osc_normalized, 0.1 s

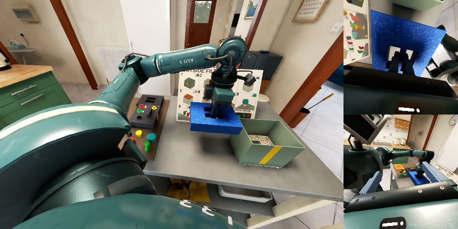R 332 -126 423, -36 93 -7, 86 36 36, 110. L 411 202 189, -1 0 -100, -75 -66 1, 11. Base. Head 48 39. Camera 87 64 455, 52 58 -63, 74 -67 0

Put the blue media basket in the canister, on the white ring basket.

[0.000, 0.000, 0.000, 0.000, 0.000, 0.000, -1.00, 0.091, -0.117, 0.002, -0.005, -0.002, 0.016, 1.00, 0.000, 0.000, 0.000, 0.000, 0.000]
